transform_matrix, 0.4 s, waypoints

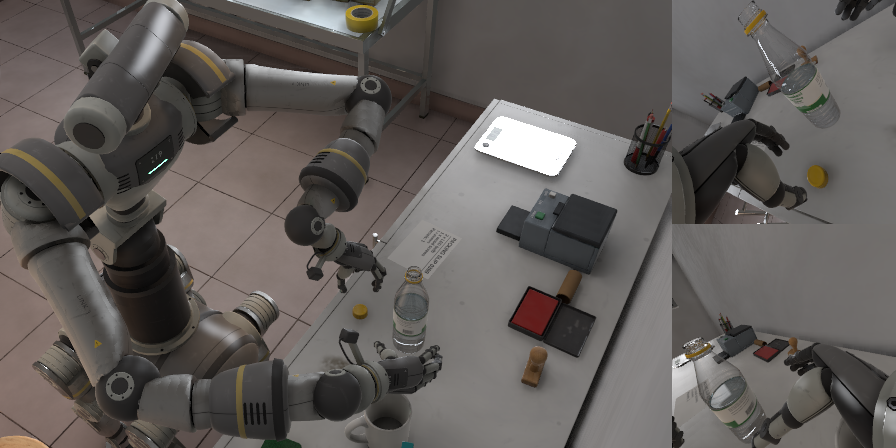R 698 22 134, -35 76 -55, 91 41 -1, 81, tips 13 -10 103, 18 89 104, 3 90 105, -11 90 102, -24 88 86. L 534 136 78, 0 0 -100, -76 -64 0, 50, tips 13 -8 105, 20 -70 105, 5 -70 105, -8 -34 56, -18 -33 50. Camera 968 -569 1093, -40 58 -71, 84 54 -3
right matrix: -0.220 0.912 -0.347 0.698 0.507 0.411 0.758 0.022 0.833 -0.009 -0.553 0.134; gripper: 0.081; thumb: 0.013 -0.010 0.103; index: 0.018 0.089 0.104; middle: 0.003 0.090 0.105; ring: -0.011 0.090 0.102; little: -0.024 0.088 0.086
left matrix: 0.645 -0.765 -0.005 0.534 -0.765 -0.645 0.002 0.136 -0.004 0.003 -1.000 0.078; gripper: 0.050; thumb: 0.013 -0.008 0.105; index: 0.020 -0.070 0.105; middle: 0.005 -0.070 0.105; ring: -0.008 -0.034 0.056; little: -0.018 -0.033 0.050

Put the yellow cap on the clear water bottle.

right matrix: -0.223 0.906 -0.359 0.699 0.478 0.423 0.770 0.025 0.850 0.000 -0.528 0.123
left matrix: 0.643 -0.766 -0.004 0.536 -0.766 -0.643 0.001 0.131 -0.003 0.002 -1.000 0.066; gripper: 0.049; ring: -0.009 -0.034 0.056
